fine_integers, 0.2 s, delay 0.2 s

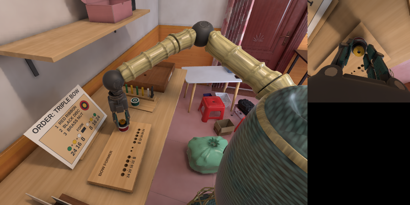R 644 197 92, 0 0 -100, -39 -92 0, 40. Base. Camera 125 431 646, 59 -51 -63, -66 -75 -2
64375,19691,9203,30729,-6312,-15,3992,0,0,0

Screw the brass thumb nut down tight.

64350,19766,9160,31298,2024,-39,1486,-16,1,1
